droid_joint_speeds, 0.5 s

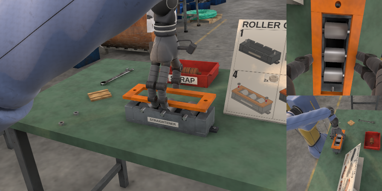R joints 132 39 -122 120 -71 25 -29, 651 -207 947, 0 0 -100, -97 -26 0, 94, tips 0 -59 176, 15 57 178, -15 57 178. Torso joints 514. Base. Camera 63 -713 1306, 63 65 -42, 69 -72 -8

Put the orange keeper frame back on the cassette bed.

[-0.05, 0.01, -0.01, 0.02, 0.02, -0.05, 0.00, 0.48, 0.000, 0.000, 0.000, 0.000, 0.000, 0.000, 0.000, 0.000, 0.000, 0.000, 0.000, 0.000, 0.000]
